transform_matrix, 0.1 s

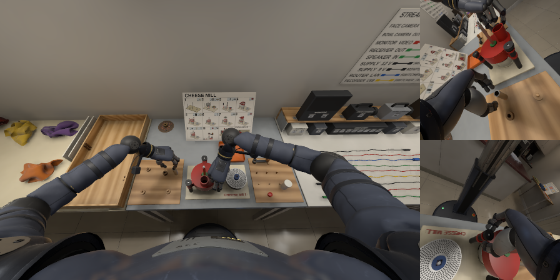R 352 -47 990, 1 1 -100, -91 42 0, 31, tips 15 24 124, 24 70 125, 6 70 125, -10 40 65, -22 40 58. L 442 202 962, 0 0 -100, -18 98 0, 29, tips 15 -24 124, 24 -69 125, 7 -69 125, -10 -40 66, -21 -39 60. Base. Head 0 54. Camera 123 0 1625, 58 0 -81, 0 -100 0
right matrix: -0.416 -0.909 0.008 0.352 -0.909 0.416 0.014 -0.047 -0.016 -0.002 -1.000 0.990; gripper: 0.031; thumb: 0.015 0.024 0.124; index: 0.024 0.070 0.125; middle: 0.006 0.070 0.125; ring: -0.010 0.040 0.065; little: -0.022 0.040 0.058
left matrix: -0.983 -0.183 0.004 0.442 -0.183 0.983 0.001 0.202 -0.004 0.000 -1.000 0.962; gripper: 0.029; thumb: 0.015 -0.024 0.124; index: 0.024 -0.069 0.125; middle: 0.007 -0.069 0.125; ring: -0.010 -0.040 0.066; little: -0.021 -0.039 0.060
base: 0.000 0.000 0.000
head: 0.000 0.948

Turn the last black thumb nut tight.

right matrix: -0.019 -1.000 0.004 0.352 -1.000 0.019 0.007 -0.047 -0.007 -0.004 -1.000 0.990; gripper: 0.018; thumb: 0.015 0.031 0.123; index: 0.023 0.066 0.125; middle: 0.006 0.067 0.124; ring: -0.010 0.040 0.064; little: -0.021 0.040 0.058
left matrix: -0.983 -0.183 0.004 0.442 -0.183 0.983 0.000 0.201 -0.003 -0.001 -1.000 0.963; gripper: 0.030; ring: -0.010 -0.040 0.067; little: -0.021 -0.039 0.059
